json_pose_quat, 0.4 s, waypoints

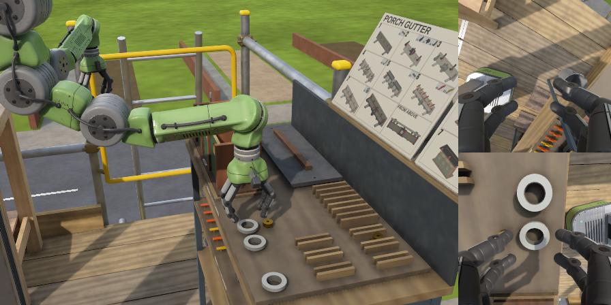R 493 -369 70, 0 0 -100, -98 22 0, 54, tips 19 -35 147, 18 35 147, -18 35 146, -18 -35 146. L 330 561 133, 0 0 -100, 97 26 0, 46, tips 18 31 146, 18 -31 147, -18 -31 147, -18 31 147. Base. Camera 43 -1216 685, 39 82 -43, 90 -44 -2
{"right": {"position": [0.493, -0.369, 0.070], "rotation": [0.002, -0.625, 0.781, 0.001], "gripper": 0.054, "thumb": [0.019, -0.035, 0.147], "index": [0.018, 0.035, 0.147], "middle": [-0.018, 0.035, 0.146], "ring": [-0.018, -0.035, 0.146]}, "left": {"position": [0.330, 0.561, 0.133], "rotation": [0.000, 0.608, 0.794, 0.000], "gripper": 0.046, "thumb": [0.018, 0.031, 0.146], "index": [0.018, -0.031, 0.147], "middle": [-0.018, -0.031, 0.147], "ring": [-0.018, 0.031, 0.147]}, "base": [0.000, 0.000, 0.000]}

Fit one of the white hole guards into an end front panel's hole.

{"right": {"position": [0.493, -0.369, 0.044], "rotation": [0.001, -0.627, 0.779, 0.000], "gripper": 0.055, "ring": [-0.018, -0.034, 0.146]}}
